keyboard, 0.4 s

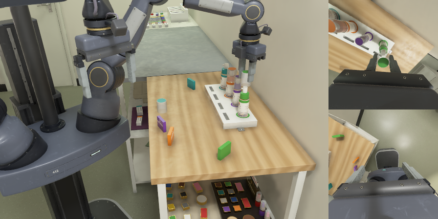R -140 254 603, 0 100 0, -77 0 -64, 110. L 268 382 915, 1 100 0, 48 0 -88, 33. Base. Camera 564, -3 48 88, 100 5 0

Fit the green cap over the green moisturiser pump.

L> f20 j1 x5
